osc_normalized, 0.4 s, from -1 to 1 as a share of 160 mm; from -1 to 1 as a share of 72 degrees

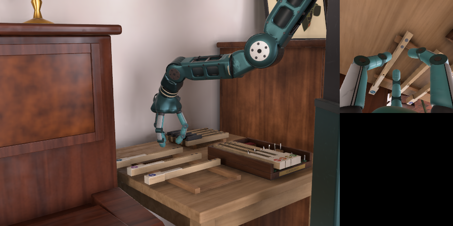R 380 400 66, -1 0 -100, -84 -54 1, 44, tips 0 -20 152, 31 18 153, -31 18 153. Base. Camera -845 481 371, 98 -7 -17, -8 -100 -2

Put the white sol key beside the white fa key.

[0.001, -0.002, -0.004, 0.000, 0.000, 0.000, 0.41, 0.000, 0.000, 0.000, 0.000, 0.000, 0.000, 0.000, 0.000, 0.000, 0.000, 0.000, 0.000]
